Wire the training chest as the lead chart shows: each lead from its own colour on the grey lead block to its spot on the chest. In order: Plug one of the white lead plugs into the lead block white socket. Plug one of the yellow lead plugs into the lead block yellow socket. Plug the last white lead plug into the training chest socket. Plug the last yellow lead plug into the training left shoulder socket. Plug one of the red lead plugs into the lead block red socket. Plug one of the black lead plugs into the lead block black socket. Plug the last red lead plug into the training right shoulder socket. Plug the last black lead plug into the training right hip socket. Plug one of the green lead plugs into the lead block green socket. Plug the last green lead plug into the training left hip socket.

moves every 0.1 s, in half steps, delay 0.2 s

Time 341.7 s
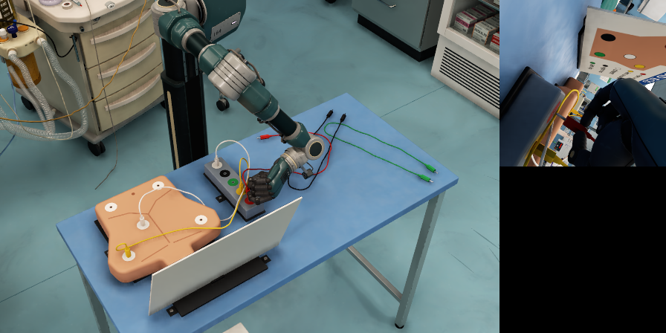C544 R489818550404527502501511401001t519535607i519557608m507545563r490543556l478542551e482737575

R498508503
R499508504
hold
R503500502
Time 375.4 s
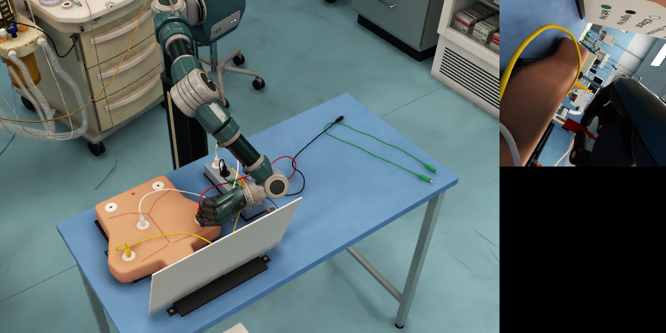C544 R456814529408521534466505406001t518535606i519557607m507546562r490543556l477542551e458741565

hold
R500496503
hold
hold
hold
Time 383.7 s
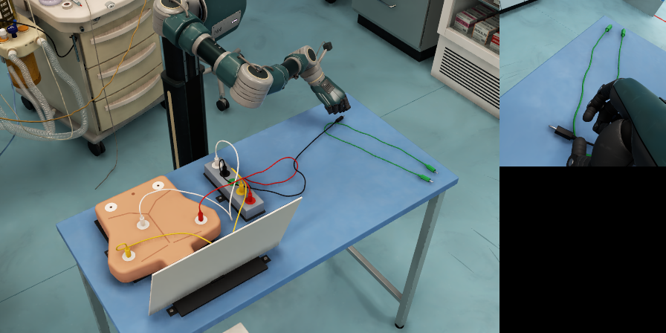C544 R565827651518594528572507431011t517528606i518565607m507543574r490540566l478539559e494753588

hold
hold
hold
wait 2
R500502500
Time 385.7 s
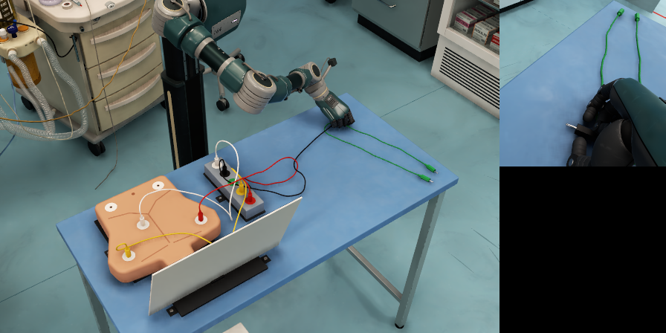C544 R571841653521594527570505429011t517528606i518565607m507543574r490540566l478539559e496765596

hold
R498506503500502500500i499502502
R498504503
R496500502
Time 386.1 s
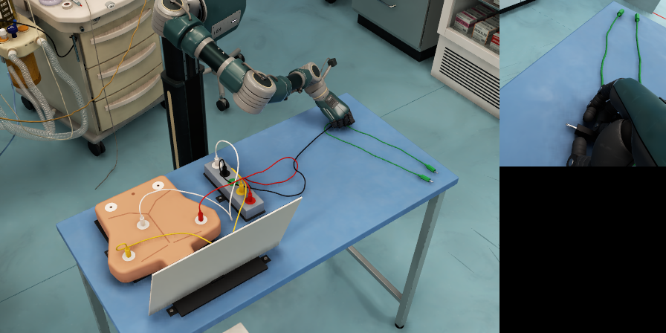C544 R571841653521594527570505429011t517528606i518565607m506543574r490540566l478539559e497765596

R492500497i499502502
R489502492
R484502488
R482502487
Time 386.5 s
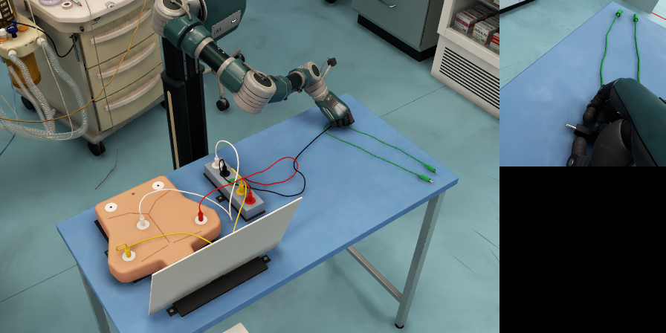C544 R570841652521594527570505428011t517528606i517565608m506543574r490540566l478539559e496765595

R485502487
R487502490i500502501
R497504498
R504506508
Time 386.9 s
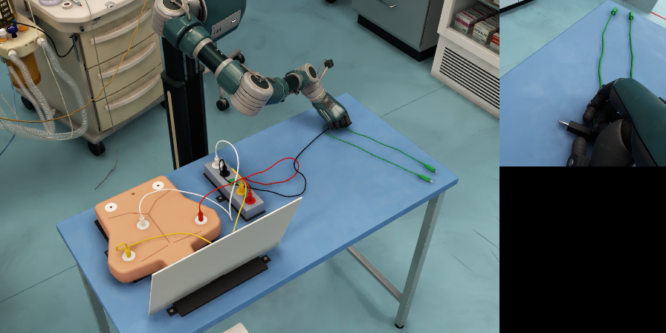C544 R568841650521594527570505428011t517528606i517566608m506543575r490540566l478539559e494764593

R507506510
hold
hold
Ri499501502
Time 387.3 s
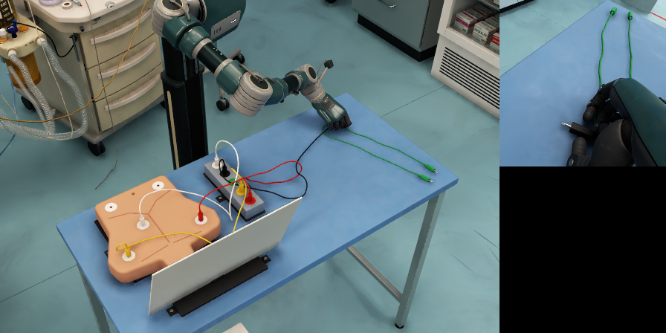C544 R568841650522594527569505428012t517528606i518566608m506543575r490540566l478539559e494764593

Rt500503500i499498501
R499504504t500505500i500496501
Ri500495500
Rt500503500
R496502505t500502500i500495500
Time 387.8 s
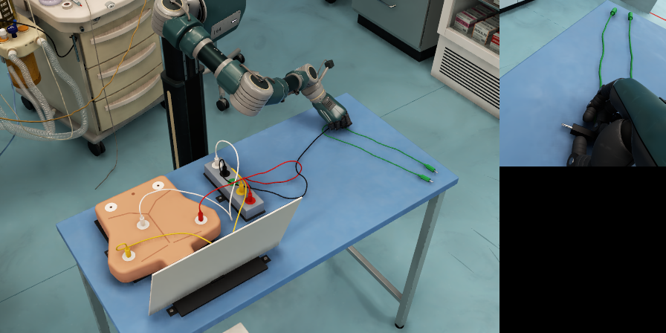C544 R568841650522594527569504428009t517530607i518564608m506543575r490540566l478539559e494764593

Ri500496501
Rt500502500i500496501
Rt501502498i501497498m500500499
Rt501511493i502489493m501500497r500500498l501501498
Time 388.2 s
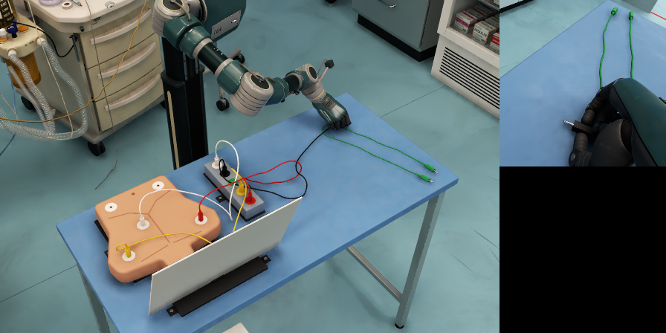C544 R568841650521594527569505428003t517533607i518560608m506543574r490540566l478539559e494764593

Rt503519487i504482487r500500497
Rt502519488m500500497l501501497
R500502503t502516491i503485492m500500497r500500497
Rt501512494i502489495m500500497r500500497l500500498
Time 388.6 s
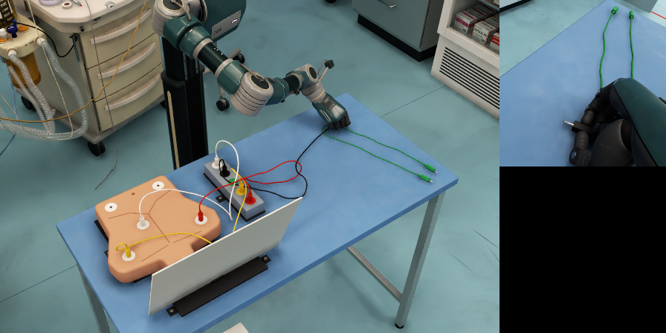C544 R568841650521594527569505428000t518535605i519557606m507543572r490540564l479540558e494764593

R499504502t501510495i502490496m500500497l500500498
Rt501513493i502487493m500500497r500500497l500500498
Rt502515492i503485492m500500497l500501498
Rt502518490i502483490m500500497r500501497l500501498
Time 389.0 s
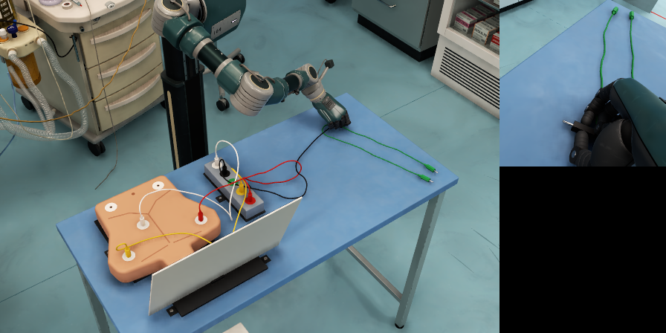C544 R568841650521594527570505428000t518535606i519558607m507543568r490540561l479540555e494764593

Rt502520488i501481488m500500497l500501498
Rt503522486i504480487m500501498r500501498l500501498
Rr500501498
Rm500501499
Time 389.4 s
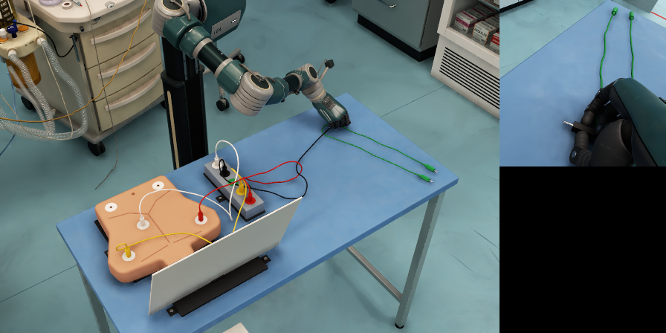C544 R568841650521594527570505428000t518535606i519557607m506543565r490541558l478541553e494764593

Rm500501499r500501499
hold
Rt502516490i503485491
R498504503t501505498i501495498
R498502503t500499500i500501500m500499501
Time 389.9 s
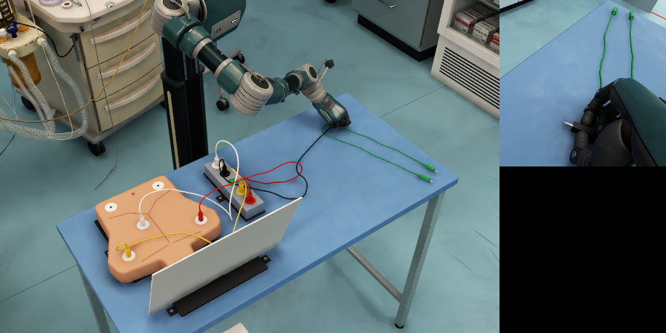C544 R568841650521594527570505428001t518535606i519557607m506545563r490542556l478542551e494764593

Rt500499500
R499500502t500498500i500502500
R496500499t500497501i500503501
R494500495t500496501
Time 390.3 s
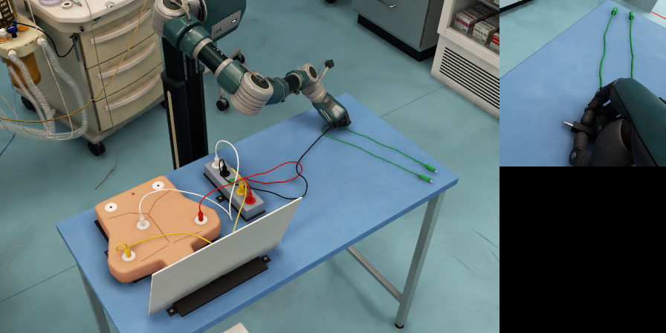C544 R568841650521594527569505428002t518534606i519558606m506544563r490542556l478542551e494764593

R494502495t500498500
R495502496i499502500m500500504r500499504l501498502
Rm500500505l501498503
Rr500499504
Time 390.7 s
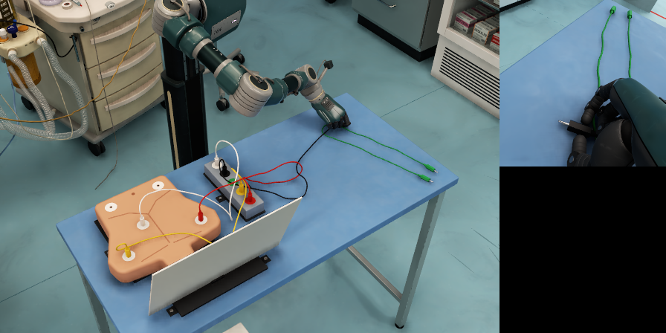C544 R567841649521594527569505428007t518530607i519561607m506544564r490542556l478542551e494764592

hold
Ri500502501l500500501
Rt500504500i500498501m500500506r500499506l500499506
Rt500505500i500497501
Ri500496501l500500504
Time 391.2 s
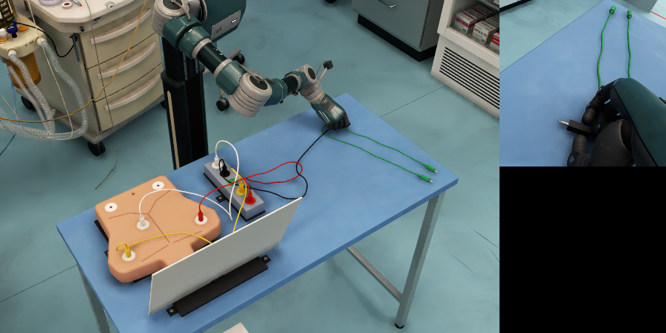C544 R567841649521594527569505428007t518531606i518562607m506544569r490541561l479540555e493764592

R498502503t500503500i500496501
Rt500504497i501495498r500500499
Rt501513492i502487492m500500497r500500497l501500498
Rt503522486i505480486l501500497
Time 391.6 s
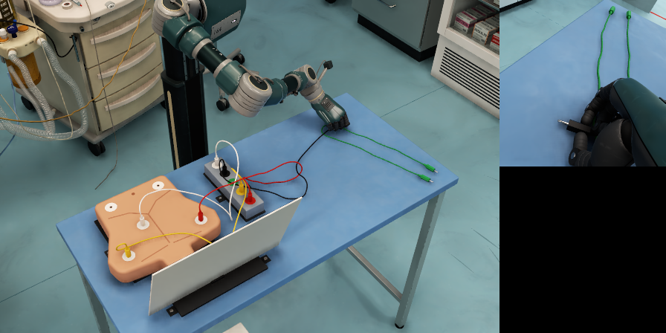C544 R567841649521594527569505428002t518534607i518559608m507544574r490540566l478539560e493764592

Rt503522486i505480486m500500497r500500497
Rm500500497r500500497l501500497
Rt503522486i505480487m500500497
Rm500500497r500500497l500500498
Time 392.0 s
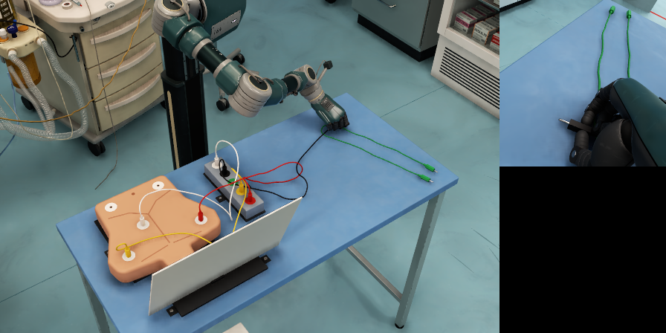C544 R567841649521594527569505428000t518536606i519558607m507544571r491540563l479539557e493764592

R499504502t503522485i505479486m500500497r499500497l500500498
hold
Rm500500497r500501498l500501498
hold
Rm500500497r500501498l500501498
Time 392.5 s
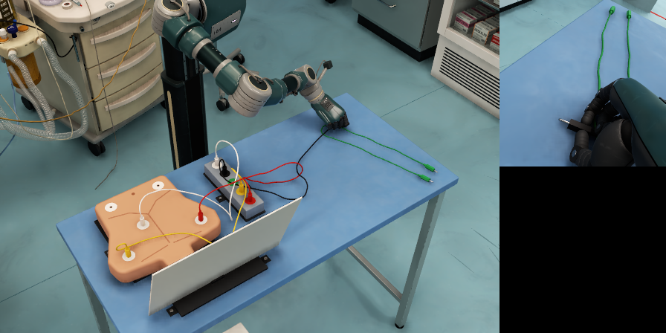C544 R567841649521594527570505428000t518536606i518558607m507544566r490540559l479540553e493764592

hold
R500502503
R500494503m500501499r500502499l500501499
R496482502499502502500
R488462496494510505500t502520487i504480487
R476446489490522510500t502516490i504483490m500501499r499501499l500501499
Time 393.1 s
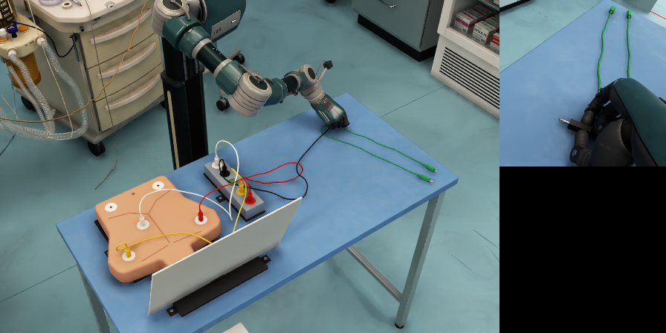C544 R567841649521594527569505428000t518537606i518558607m507544563r490541556l478541551e493764592

R460444483487534518500t501512493i503487493
R449452478485544524500t501514492i503486492r499501499
R443460476484548528500t502516490i504484490r500501500
R443466476486548529500t502519488i504482488
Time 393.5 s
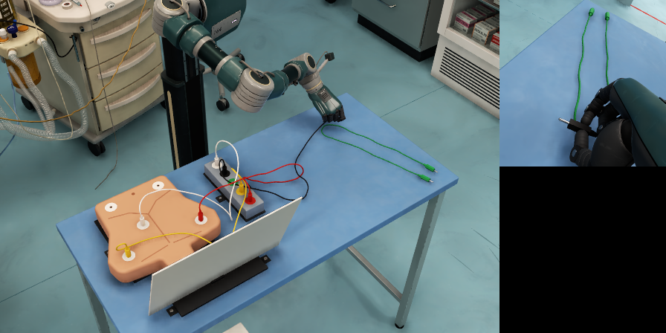C544 R562832646518597519558505419000t518536606i518558608m507546562r490543555l478542550e495759591

R443470476487548530500t503521486i505480486m500499501e515490513
R442472474490550530500t503522484i505478484l500500501e519474514
R441474476493552530500e518462509
R439476478495552531500e515456503
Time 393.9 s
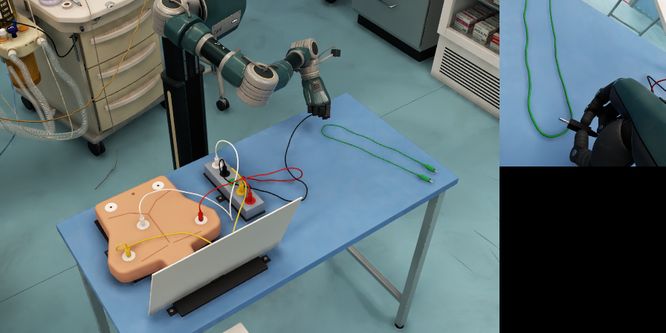C544 R550825641502600507527506404000t518537606i518558608m507546562r490543555l478542550e499757594

R439480478499550532500e508456496
R439480478503550530500e500456487
R438480476504552528500e495456484
R438480476507554528500e485454474
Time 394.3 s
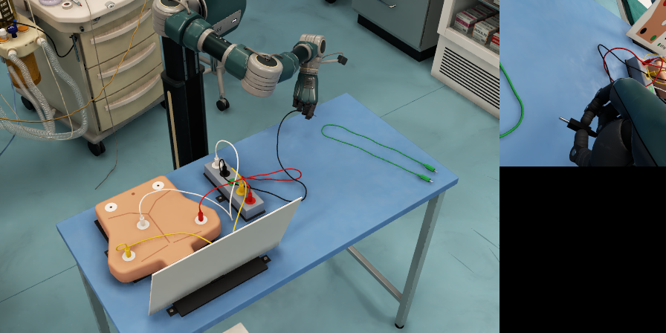C544 R537820636484598506491505400000t519537606i518558608m507545563r490544556l478542551e501748595

R437482478508554526500e478456469
R437484478511552526500e469462462
R435484480513552522500e458484456
R435484480515554521500e438506442
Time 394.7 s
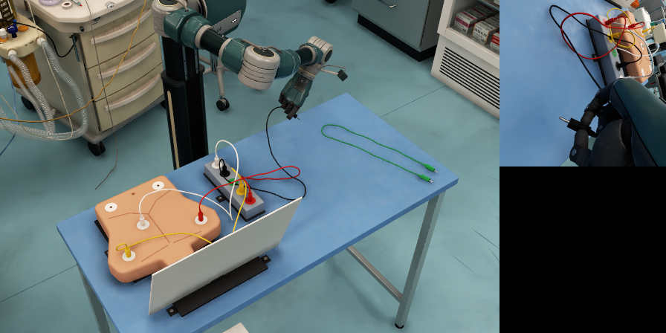C544 R524815631470594519455504411000t519537606i518558608m507545563r490544556l478542551e499739590

R432484477516554519500t502520487i505479485e424526439
R432486477519554519500t501517490i504482488l501500500e412528437
R432484477519554514500t502519488i505480486e402516440
R434490478519552511500t502521486i505479484e394514444
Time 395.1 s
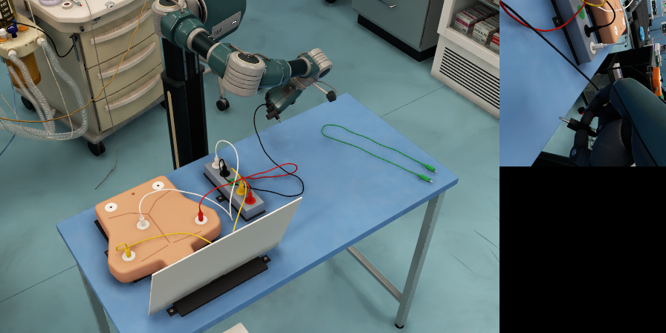C544 R510812628468586540425503433000t519537606i518558608m507545563r490544556l478542551e487739579

R434488478520552510500t502522485i505478483e385508450
R434488478520554510500e378502457
R432488477520554507500
R432490475519554504500t502520487i505479485
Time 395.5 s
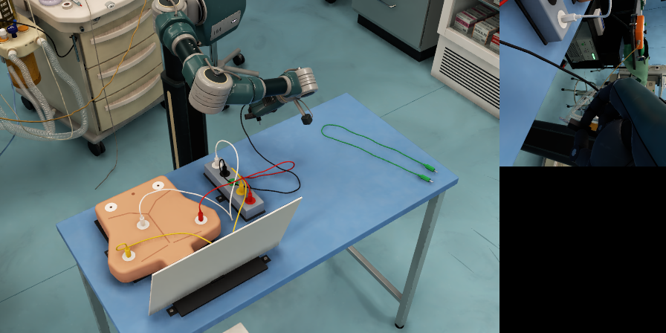C544 R497809624481577561406503466000t518537606i518558608m507545563r490544556l478542551e465742567

R432490475519552501500t503523484i505477483
R433490473518554499500t502521486i505479485
R433490473517554497500t502517490i504482489m500501499l500500499
R433490470517554497500t501513493i503486492r500500499
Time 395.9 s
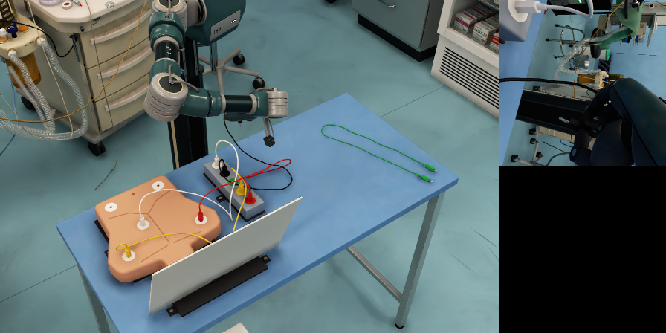C544 R484806619505567574400502505000t518537606i518558608m507545563r490544556l478542551e436742562

R434492468515554496500t501511494i503488493
R434492468515554493500t501512493i503487492
R435492467513554492500t501512494i501488493l500500501
R436494465513554492500m500499501r500500501
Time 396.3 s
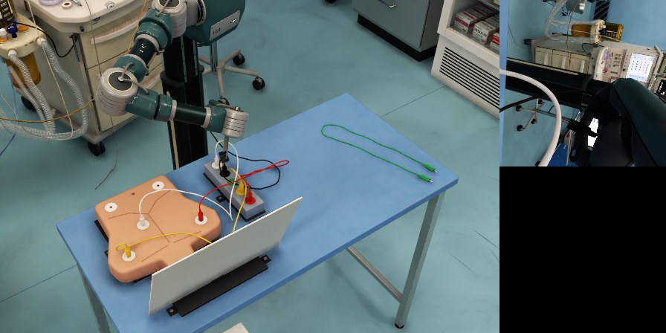C544 R471804612536558573410501543000t518536606i520558609m507546562r490543555l478542550e405741568

R437496461510556493500
R438496459509556492500
R438494456506556492500e416476580
R439496455504556491500e428482581
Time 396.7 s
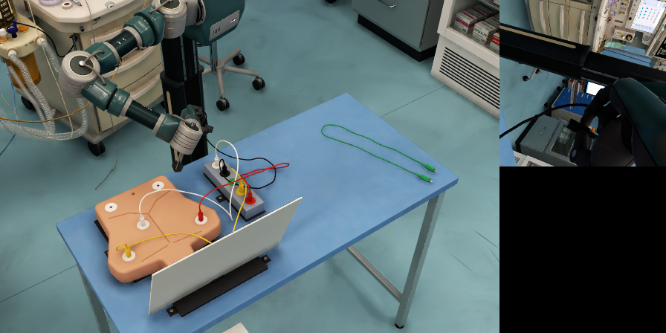C544 R459803604565549558434501575000t518536607i518558608m507545562r490543556l477542551e381736582

R441498452504556491500
R444498448504556491500
R446500442503556492500
R448502439500556493500
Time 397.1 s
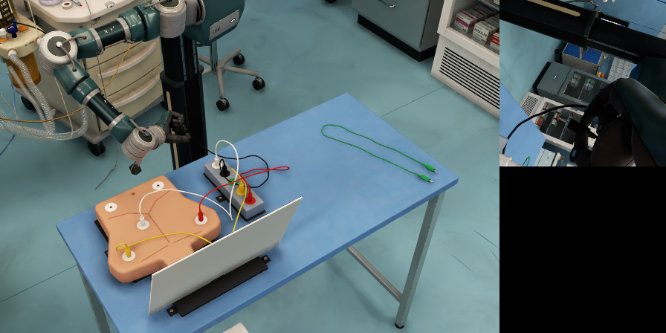C544 R447801593586542528468501595000t518536607i518558608m507545563r490543556l477542551e366731599

R449504438500556493500
R452506434499558494500e477506548
R453510428499558494500e480518545
R459514430498552496500t501513492i503487492
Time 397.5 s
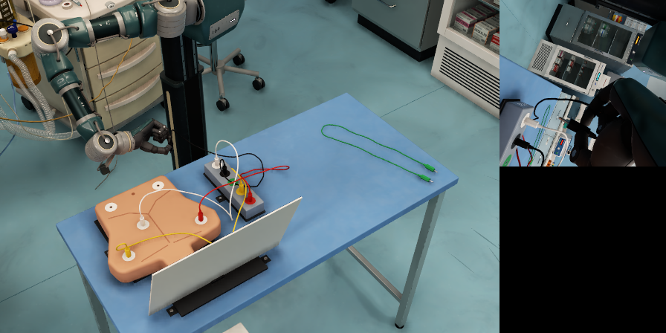C544 R436802579593537492508500600000t518536607i518558609m507545563r490543556l477542551e359729611

R476510458498532499500t501512493i502488493
R493504485500512500500t501514492i503486492
Rt501512494i502488493
hold
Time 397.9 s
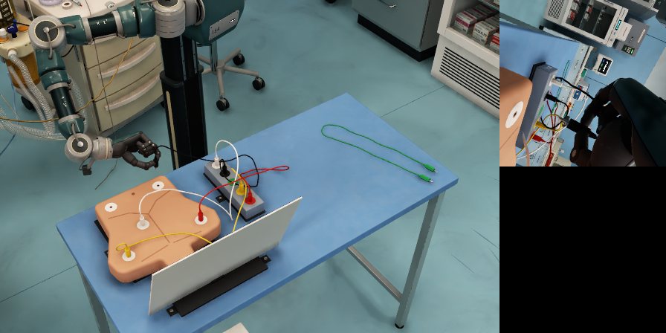C544 R427804565586535461541500591000t518536606i518558608m507545563r490543556l477542551e356732618

hold
hold
R505498504
hold
hold
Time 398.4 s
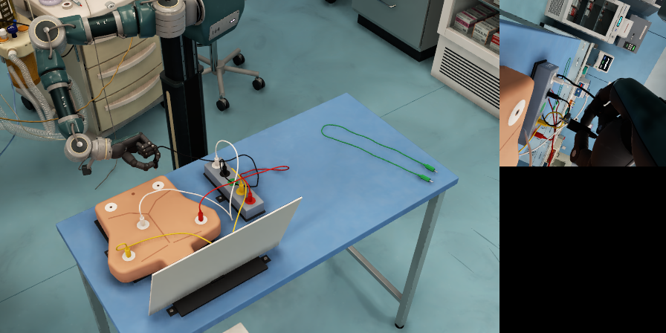C544 R427804565585535461542500591000t518536607i518558609m507545563r490543556l477542551e356732618

hold
hold
hold
R497512488500508500500
R491524476500516500500
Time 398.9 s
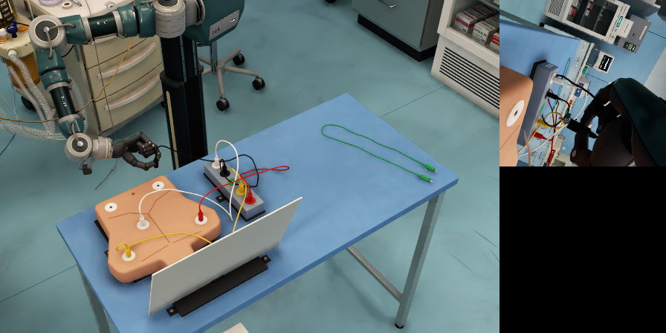C544 R427804565585535461542500591000t518536607i518558609m507545563r490543556l477542551e356732618

R491520481500514500500
R498508493
hold
hold
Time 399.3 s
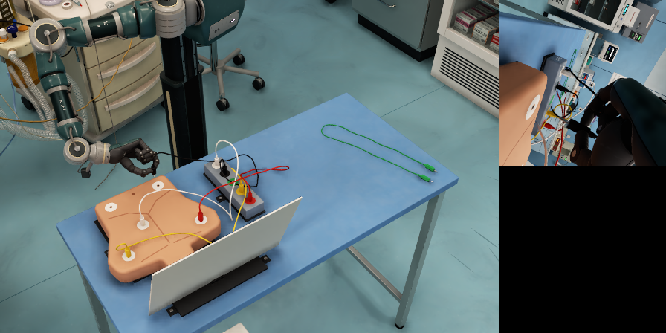C544 R425807562582534454549500587000t518536607i518558609m507545563r490543556l477542551e356733618

hold
R502502501498500499500
R505518504495500494500
R509534504491500488500
R510538503490500487500
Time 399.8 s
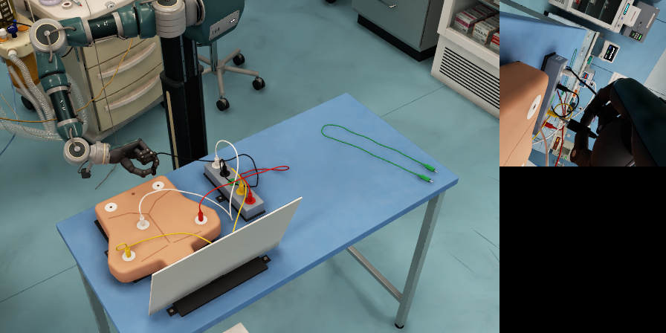C544 R425808562582533454549501587000t518536607i518558609m507545563r490543556l477542551e356734618

R509532502490500490500
R505518504
hold
hold
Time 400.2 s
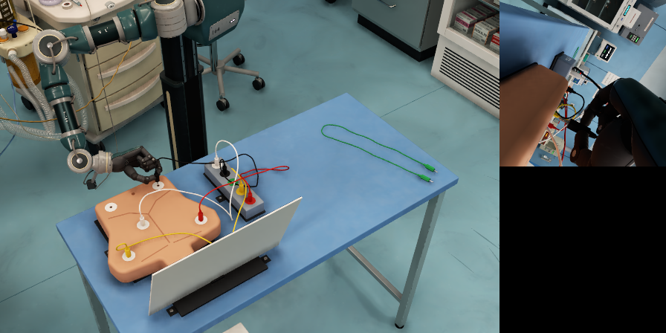C544 R427815562585523452549503587000t518536607i518558609m507545563r490543556l477542551e357740615

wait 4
R500500500
hold
hold
hold
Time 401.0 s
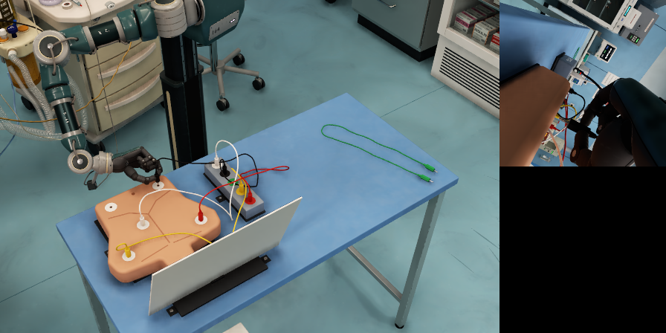C544 R426815562584524452549503587000t518536607i518558609m507545563r490543556l477542551e357741615

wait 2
R503502502
R505506504
R504508501
R503508500
R502506501
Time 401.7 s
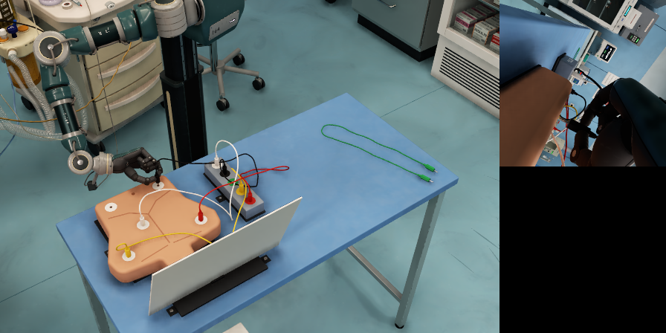C544 R427816562584524452549503587000t518536607i518558609m507545563r490543556l477542551e357741615

R500506503
R502504501
Rt502513493i503487492
Rt502515491i503484490
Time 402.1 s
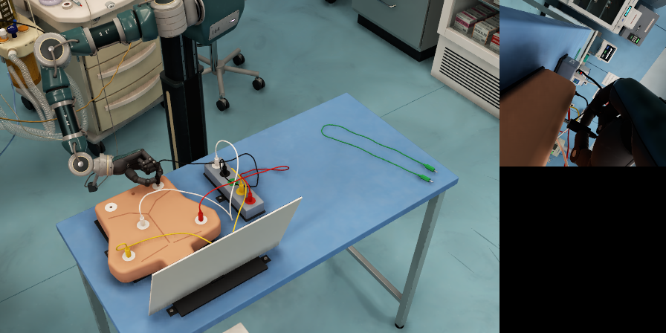C544 R427817562584523452549503587000t517536607i518558609m507545563r490543556l477542551e358742614

Rt503517490i504482488
R502504501t504521487i505480485
R499510502t504523485i505478483
R498514503t504524483i506477482
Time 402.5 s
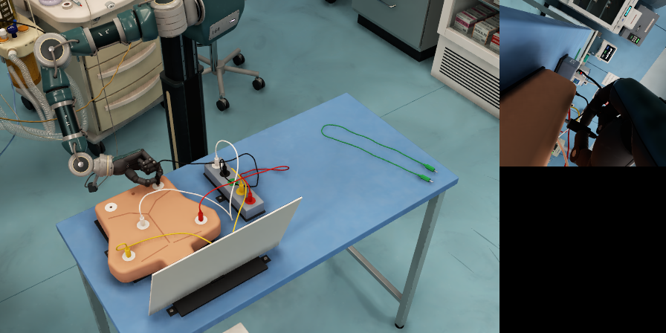C544 R427817562584523452549503587000t518536607i519558609m507545563r490543556l477542551e358742614

R499514502t504523484
R497514500
R498514499
R498514499
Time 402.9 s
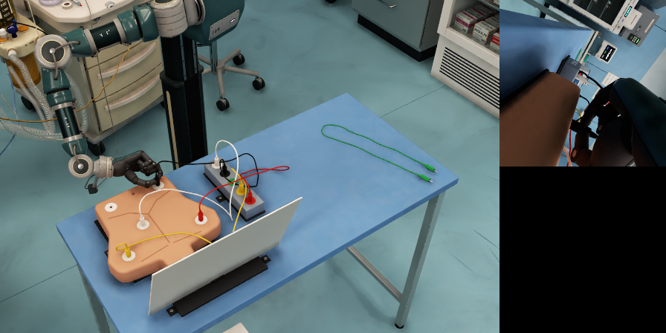C544 R426819562585523452549503587000t517537606i518558609m507545563r490543556l477542551e358743613

R500512500
R500512500
R500512503
R498512503
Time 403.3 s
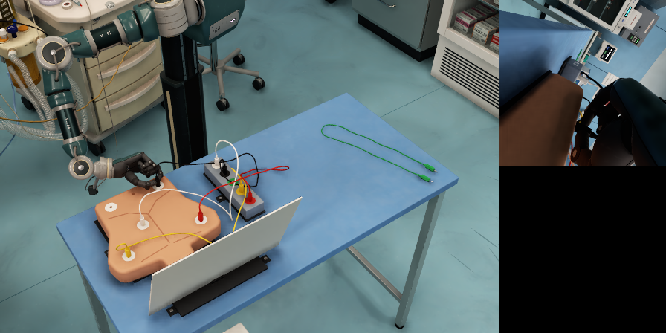C544 R426820562585523452549503587000t517537606i518558609m507545563r490543556l477542551e359744613

R495514504
R493514502
R493514500
R492514497
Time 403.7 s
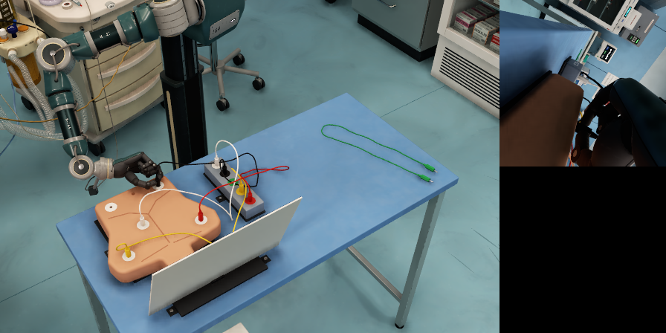C544 R426820562585523452549502587000t517537606i518558609m507545563r490543556l477542551e358748617

R495514496
R498516496
hold
R497514500
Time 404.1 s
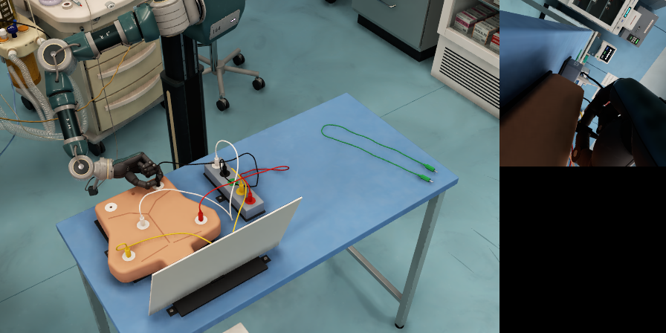C544 R426820562585523452548502587000t516537606i518558609m507545563r490543556l477542551e358750618

R499510502
R499506502
R500506503
hold
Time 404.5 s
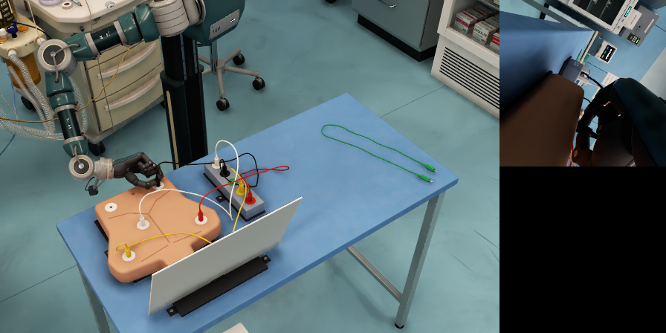C544 R426820562585523452549502587000t516537606i518558609m507545563r490543556l477542551e357752619

hold
R499504502t503513493i503487493e501514506
R499502502t500501500i500499500
Rt499499500i499501500
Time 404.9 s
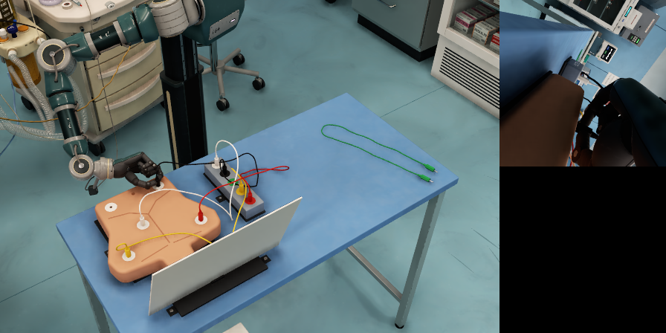C544 R426820562585524452549502587000t516537606i518558609m507545563r490543556l477542551e357751620

R499502502t499498500
Rt500497500i499502499
Rt500496500i499502499
R500496503t501493501i499508499m500499504r500498503l501498502
